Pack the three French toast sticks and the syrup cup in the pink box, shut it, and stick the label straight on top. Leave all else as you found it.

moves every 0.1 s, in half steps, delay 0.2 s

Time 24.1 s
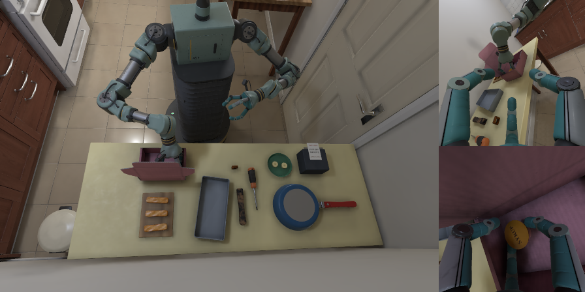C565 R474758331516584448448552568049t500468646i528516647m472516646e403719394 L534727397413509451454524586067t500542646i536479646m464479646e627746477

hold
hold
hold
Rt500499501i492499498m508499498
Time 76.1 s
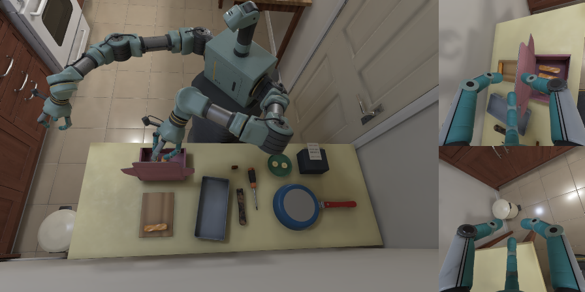C565 R349724366452584476562552559037t500473647i523513647m477513647e413686441 L465690318454577456448517584037t500526646i523487647m477487646e560649323

L512562381489544498500
L508578390489544498500
L506590399489542498500
L504598407489540498500
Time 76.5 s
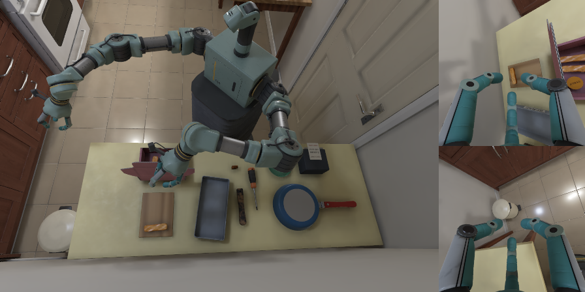C565 R349724366452584476562552559037t500473647i523513647m477513647e413686441 L466701293443575467476524594037t500526646i523487647m477487646e570663314

L503606415489538498500
L501612423490536499500
L498616430492532498500
L496620438492530498500
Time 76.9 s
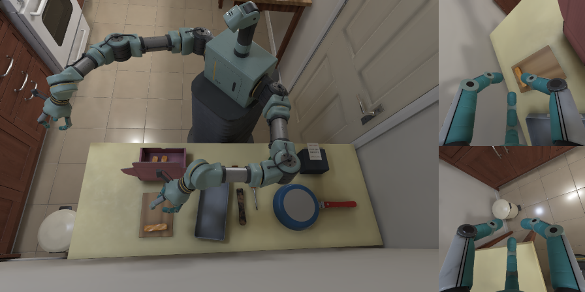C565 R349724366452584476562552559037t500473647i523513647m477513647e413685441 L466721278438575476499529596037t500526646i523487647m477487646e572678309

L495614448492526498500
L496606460494520499500
L498578475496514500500
L500542488
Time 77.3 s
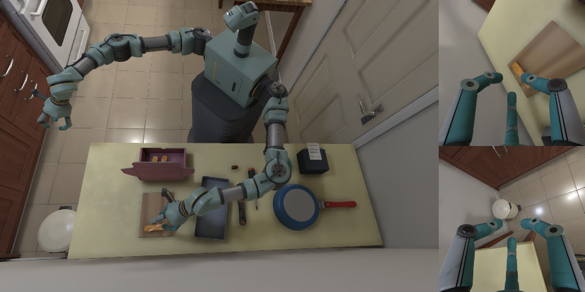C565 R349724366452584476562552559037t500473647i523513647m477513647e413685441 L465739269436575483513532594037t500526646i523487647m477487646e568692308

hold
hold
hold
hold
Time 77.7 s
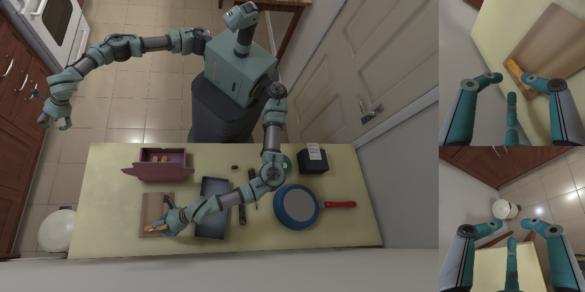C565 R349724366452584476562552559037t500473647i523513647m477513647e413685441 L465745268435574484515534593037t500526646i523487647m477487646e567696308

hold
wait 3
L502496506
hold
hold
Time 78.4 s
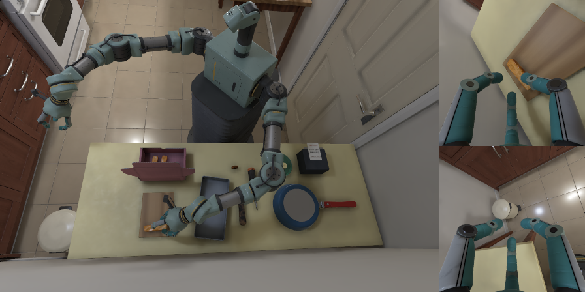C565 R349724366452584476562552559037t500473647i523513647m477513647e413685441 L465745268435574484515534593037t500526646i523487647m477487646e567696308

hold
L487516499t500503500i502499500m498499500
L472538497
L462554496t500502500
L463556495
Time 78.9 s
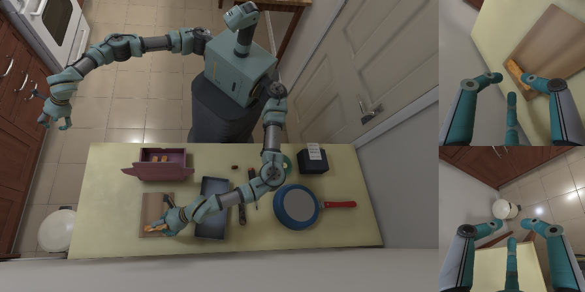C565 R349724366452584476562552559037t500473647i523513647m477513647e413685441 L463746268435574484515534593039t500528646i524486647m477486646e565698308

L472546497
L483536499
L494520502
hold
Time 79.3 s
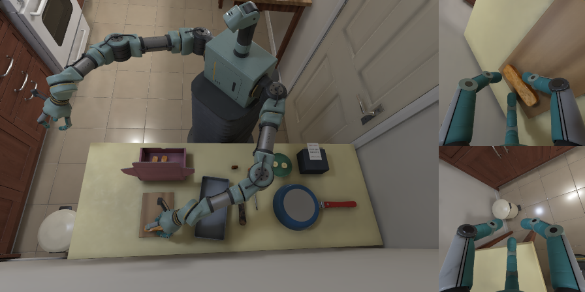C565 R349725366452584476562552559037t500473647i523513647m477513647e413685441 L456757267435574484516533593041t500529646i525486647m475486646e557704310

hold
hold
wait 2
L501498502
Lt500496500i495503499m504502500
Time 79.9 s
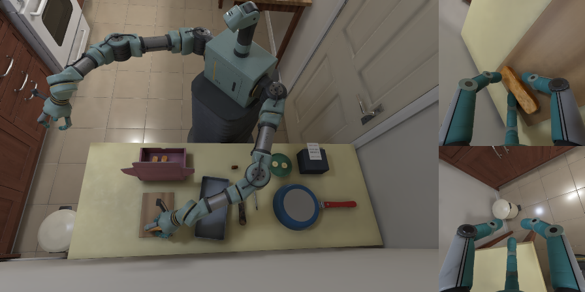C565 R349724366452584476562552559037t500473647i523513647m477513647e413685441 L456758267435574484515533593041t500529646i525486647m475486646e557705310

Li495503500
Lt500496500m504502500
Lt500500501i499500500m501500500
Lt500498500i498502499m503502499
Li497502499
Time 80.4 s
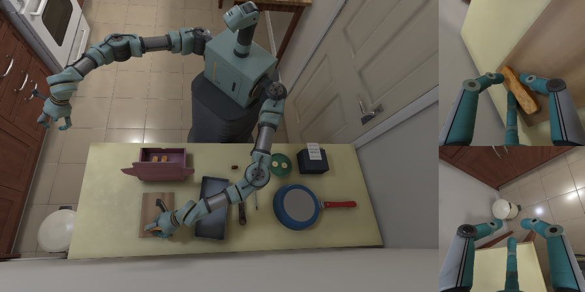C565 R349724366452584476562552559037t500473647i523513647m477513647e413685441 L456758266435574484515533593031t500524647i520489646m480488646e556705310

Lt500498499
L502496503t500498499
L502484503m502501500
L502464503
L504436509
L507410522i499500500
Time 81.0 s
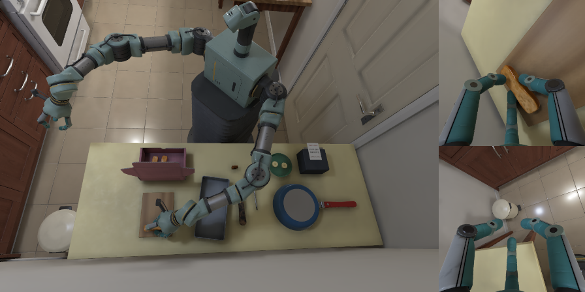C565 R349724366452584476562552559037t500473647i523513647m477513647e413685441 L456756266435574484515534593027t500522646i517490646m482489646e557704310

L508388535500498500500t500499500
L508378545
L507374555502496499500
L507376559t500499500
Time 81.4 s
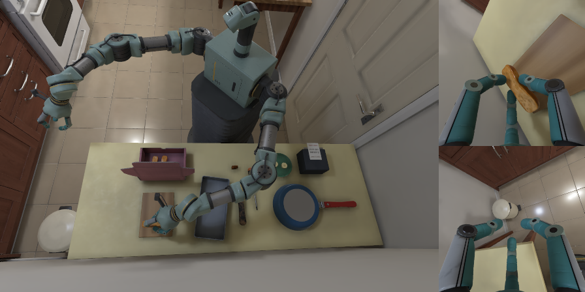C565 R349724366452584476562552559037t500473647i523513647m477513647e413685441 L457736272435574483514534593026t500522646i517490646m482489646e561693309

L506378565501494497500
L505382571502492499500
L503386579502490499500t500499500i499501500m501501500
L502392584502486499500
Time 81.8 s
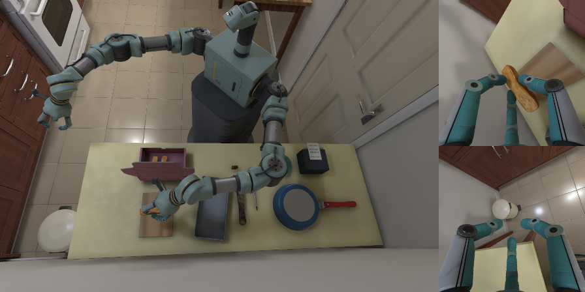C565 R349724366452584476562552559037t500473647i523513647m477513647e413685441 L458715284436575481511533594025t500522646i517490646m482489646e564679310

L500398593502484499500
L500404600502480499500t500499500
L498414608503476498500
L495424615503470498500i501500500
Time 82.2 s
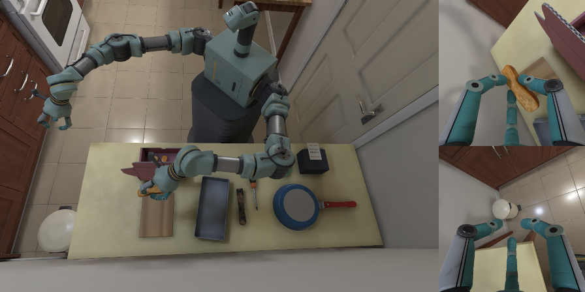C565 R349724366452584476562552559037t500473647i523513647m477513647e413685441 L458697300439575475501532595024t500521646i516491646m483490646e564665314

L492444621505464497500
L491466630505458497500
L489498628504454495500
L487532617504450495500
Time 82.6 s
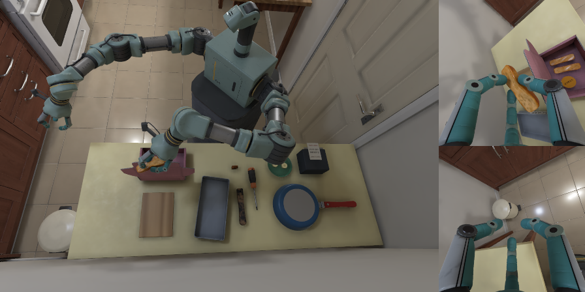C565 R349724366452584476562552559037t500473647i523513647m477513647e413685441 L457688318446577466483530594024t500521646i516491646m483490646e557650323

L488562596507446496500
L489584571507444496500
L491592549507444496500
L493596530507444496500
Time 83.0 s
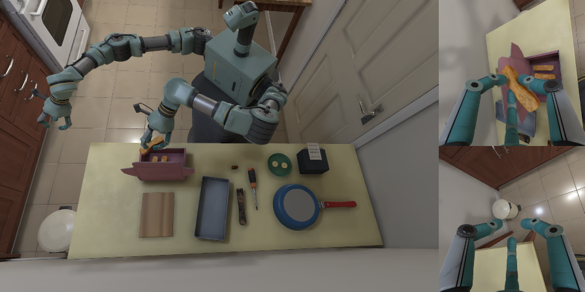C565 R348725367452584476562552559037t500473647i523513647m477513647e413686441 L455698337462580453455528585024t500521646i517491646m483490646e541644334

L495596518508444497500
L495596508505444497500
L496598500505446497500
L495602496505446497500
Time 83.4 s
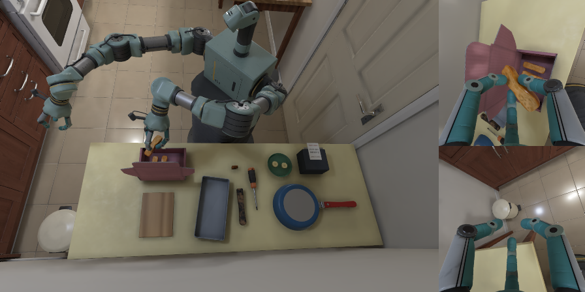C565 R348725366452584476562552559037t500473647i523513647m477513647e413685441 L453715340482582447429526565024t500521646i517491646m483490646e526651340

L496602491505448497500
L499596487505454497500
L501574487503468498500
L502540492
